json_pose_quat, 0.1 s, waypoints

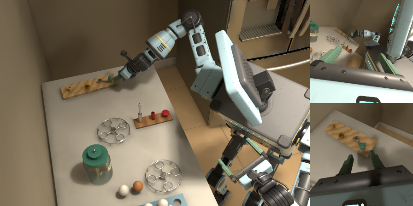R 166 -750 90, 17 -69 -70, -97 -23 -1, 50. L 409 44 368, -40 -91 -7, -86 35 36, 110. Base. Camera 1109 263 1372, -52 -42 -74, -62 79 -1
{"right": {"position": [0.166, -0.750, 0.090], "rotation": [0.237, 0.722, -0.573, 0.307], "gripper": 0.050}, "left": {"position": [0.409, 0.044, 0.368], "rotation": [0.630, 0.504, -0.530, 0.262], "gripper": 0.110}, "base": [0.000, 0.000, 0.000]}

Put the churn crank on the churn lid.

{"right": {"position": [0.158, -0.757, 0.083], "rotation": [0.239, 0.726, -0.561, 0.317]}}
